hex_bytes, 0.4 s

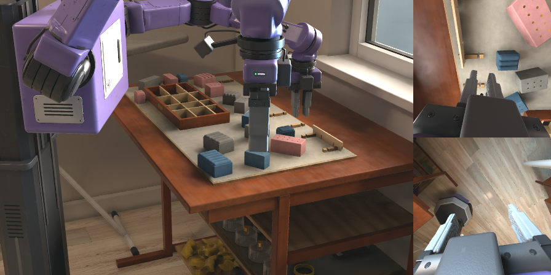R 79 361 919, 0 100 0, -8 0 -100, 94. L 262 598 1678, -1 100 0, -98 -1 -18, 20. Base. Camera 679, 0 37 93, 100 1 0

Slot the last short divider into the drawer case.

800800800800800800000A0A6778907FC80C618C88800800800
